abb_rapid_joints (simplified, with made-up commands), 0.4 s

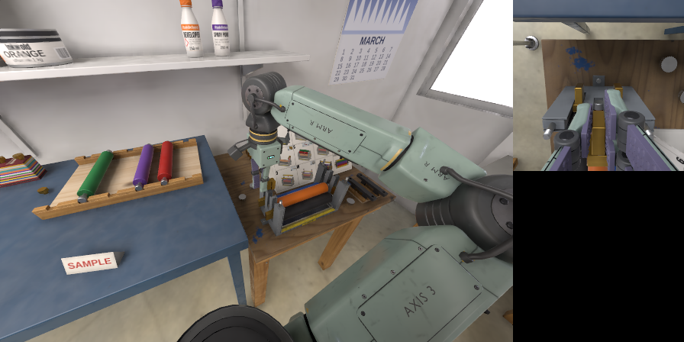R joints 85 110 -65 117 -60 101 -59, 576 -132 1015, 0 0 -100, 99 14 0, 10. Torso joints 616. Base. Head -15 39. Camera 239 -23 1356, 74 -21 -64, -27 -96 0
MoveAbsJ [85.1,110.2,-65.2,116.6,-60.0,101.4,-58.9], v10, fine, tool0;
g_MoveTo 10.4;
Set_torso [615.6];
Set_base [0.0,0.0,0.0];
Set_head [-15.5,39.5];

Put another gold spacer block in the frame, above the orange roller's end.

MoveAbsJ [85.3,109.0,-66.8,118.4,-61.8,100.0,-58.5], v50, fine, tool0;
g_MoveTo 0.0;
Set_base [0.0,0.1,0.0];
